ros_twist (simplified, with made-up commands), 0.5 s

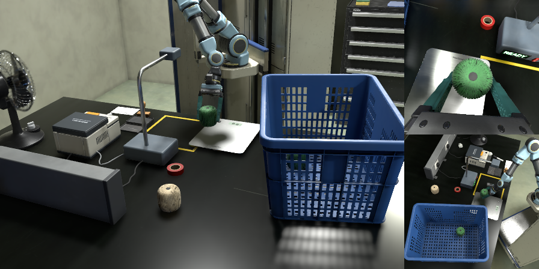R 541 -420 107, 43 -33 -84, -61 -79 0, 71. Camera 2062 -988 841, -84 30 -45, 35 93 -5

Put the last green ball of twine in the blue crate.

twist: {linear: {x: 0.029, y: 0.011, z: 0.043}, angular: {x: -0.02, y: -0.01, z: -0.01}}
gripper: {position: 0.062}
